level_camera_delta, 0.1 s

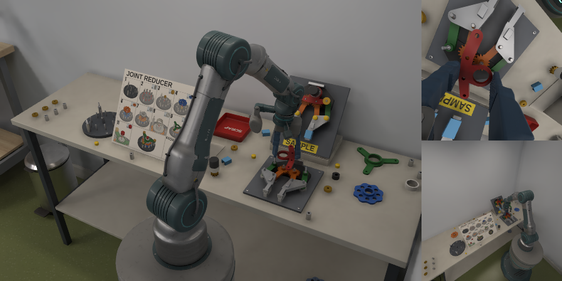R 187 971 1245, -10 99 2, -97 -10 21, 60. Base. Camera 1911, -3 59 81, 100 5 0

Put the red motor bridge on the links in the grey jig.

R512500502500534500494 B500500500
